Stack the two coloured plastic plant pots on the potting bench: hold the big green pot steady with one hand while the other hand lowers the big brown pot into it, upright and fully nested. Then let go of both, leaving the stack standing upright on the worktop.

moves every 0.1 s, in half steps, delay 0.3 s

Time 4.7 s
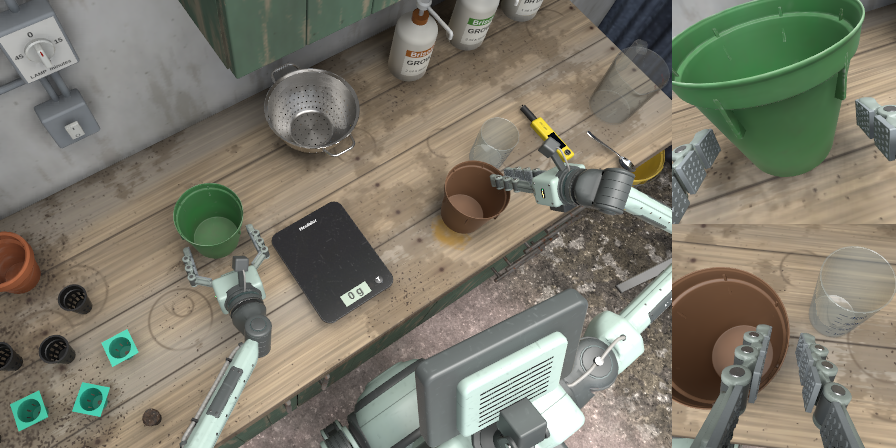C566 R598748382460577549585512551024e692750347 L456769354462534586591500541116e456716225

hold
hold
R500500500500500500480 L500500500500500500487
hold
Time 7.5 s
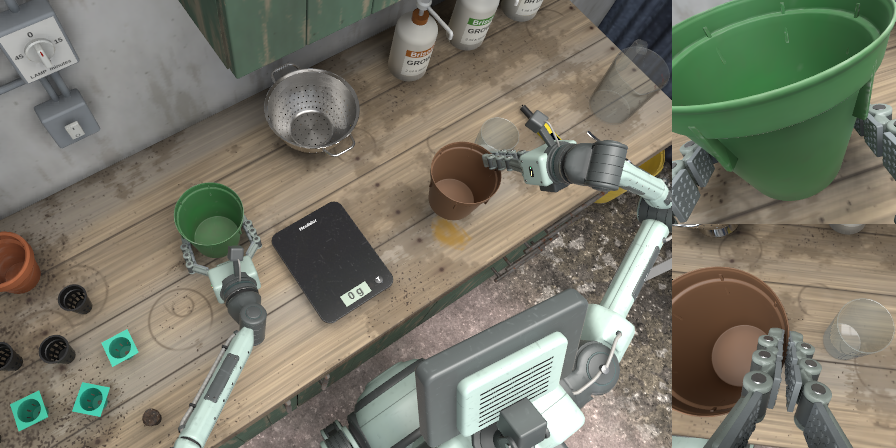C566 R584729382461578548585512551003e671740364 L454770359462534586591500541107e455716231

R400472491501488503500e424460519
R399474493501486503500
R400474491501486503500
R400474491499488502500
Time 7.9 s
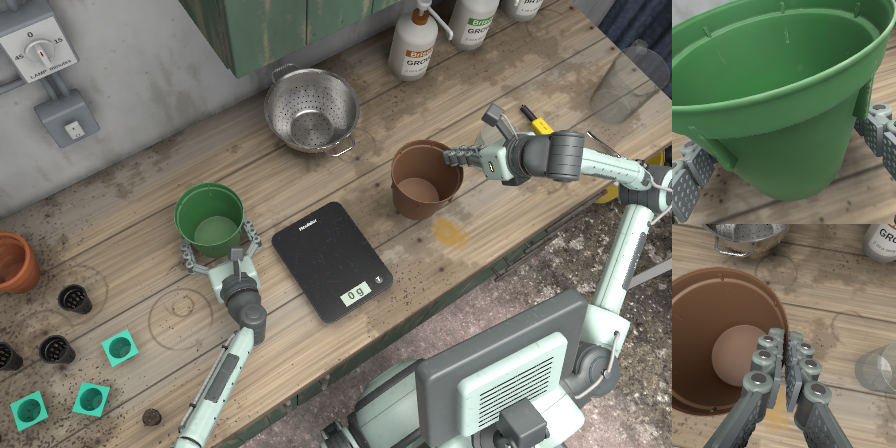C566 R563724380457579544581512557003e657729369 L454770359462534586591500541107e455717231

R398474490499488502500
R401474490501486503500
R400474491500486504500
R400476491500486504500
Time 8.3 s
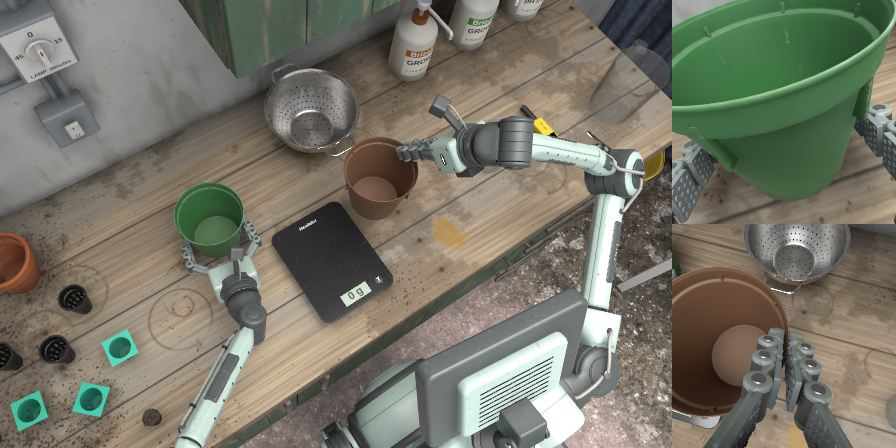C566 R541718378454579540575512565003e637722372 L454770359462534586591500541107e455716231

R400478491501488503500
R398480490501488503500
R395484491501486503500
R397486492501486503500
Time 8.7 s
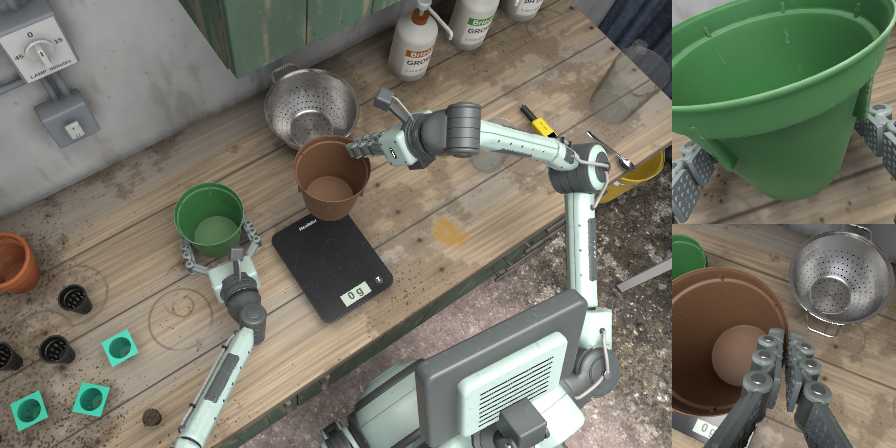C566 R518713376449579534568513572003e618717371 L454770359462534586591500541107e455716231

R397490492500488504500
R397494492500488504500
R397500492501488503500
R400508491501488503500
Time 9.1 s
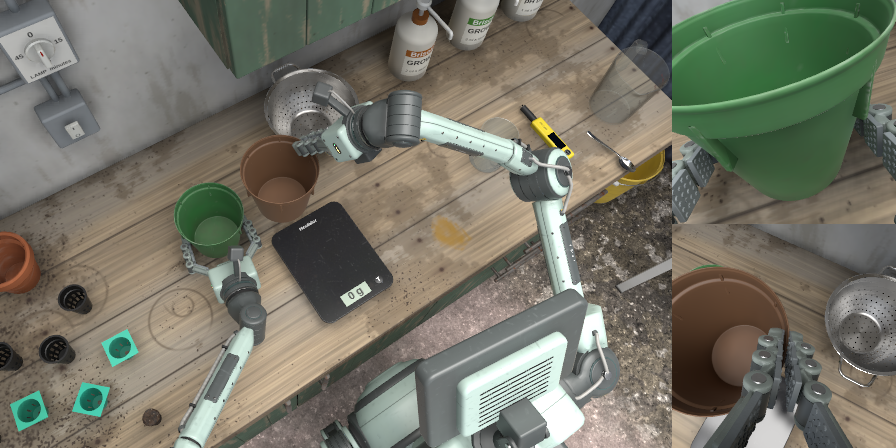C566 R495710374446579529561513578003e599712365 L454770359462534586591500541107e455717231

R406528492501492503500
R419550494501496503500
R448574497
R478588500
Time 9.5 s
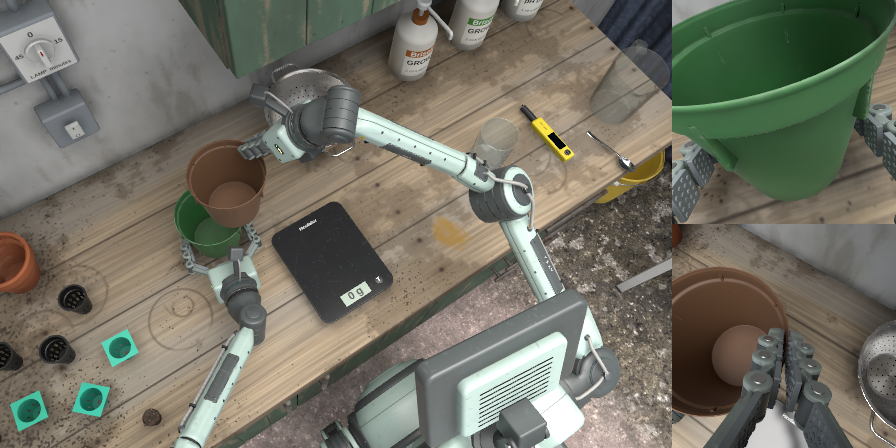C566 R470713372443579524553513583003e576711351 L454770359462534586591500541107e455716231

R496582505
R502564501
R503546499
R502534501
